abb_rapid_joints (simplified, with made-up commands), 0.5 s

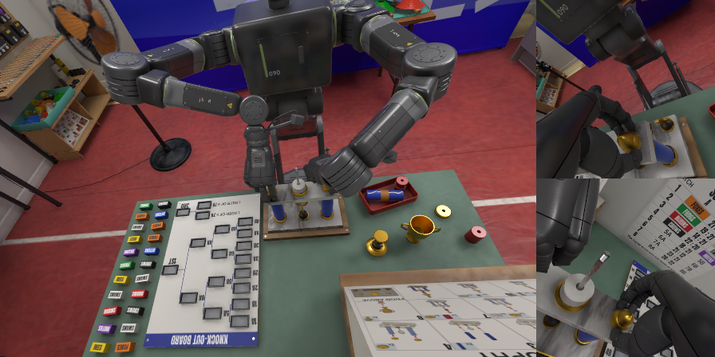R joints 112 28 -114 118 62 -72 101, 450 -73 1065, 0 0 -100, 100 -7 0, 25, tips 16 26 124, 24 66 125, 6 67 125, -10 43 56, -22 42 51. L joints 94 17 -97 64 129 -103 -115, 450 77 1065, 0 -1 -100, 96 28 0, 24, tips 18 -27 124, 25 -66 125, 5 -66 125, -10 -43 56, -22 -42 51. Torso joints 380. Base. Camera 831 22 1641, -59 -15 -80, 0 98 -18
T_ROB_R: MoveAbsJ [111.7,28.3,-114.5,117.8,61.9,-71.9,100.7], v10, fine, tool0;
T_ROB_R: g_MoveTo 25.1;
T_ROB_R: Set_thumb [16.2,26.3,123.9];
T_ROB_R: Set_index [24.4,66.0,125.0];
T_ROB_R: Set_middle [5.7,66.9,124.9];
T_ROB_R: Set_ring [-10.2,42.7,55.7];
T_ROB_R: Set_little [-21.9,41.7,50.8];
T_ROB_L: MoveAbsJ [93.7,16.8,-97.1,63.5,129.3,-102.6,-114.8], v10, fine, tool0;
T_ROB_L: g_MoveTo 24.2;
T_ROB_L: Set_thumb [17.7,-26.7,124.2];
T_ROB_L: Set_index [24.8,-66.2,124.9];
T_ROB_L: Set_middle [5.3,-65.6,124.9];
T_ROB_L: Set_ring [-10.4,-42.7,55.9];
T_ROB_L: Set_little [-21.9,-41.7,51.1];
Set_torso [380.3];
Set_base [0.0,0.0,0.0];

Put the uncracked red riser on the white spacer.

T_ROB_R: MoveAbsJ [111.8,28.3,-114.4,117.8,62.0,-71.9,100.6], v10, fine, tool0;
T_ROB_R: g_MoveTo 37.6;
T_ROB_R: Set_thumb [14.8,20.4,123.9];
T_ROB_R: Set_index [24.4,72.3,125.0];
T_ROB_R: Set_middle [6.0,72.7,124.9];
T_ROB_R: Set_ring [-10.1,41.0,63.2];
T_ROB_R: Set_little [-20.9,39.1,57.7];
T_ROB_L: MoveAbsJ [93.7,16.7,-97.1,63.4,129.3,-102.7,-114.9], v10, fine, tool0;
T_ROB_L: g_MoveTo 38.1;
T_ROB_L: Set_thumb [15.8,-19.5,124.2];
T_ROB_L: Set_index [23.8,-72.6,124.9];
T_ROB_L: Set_middle [6.3,-73.5,124.9];
T_ROB_L: Set_ring [-10.4,-40.9,63.0];
T_ROB_L: Set_little [-21.7,-39.2,56.6];
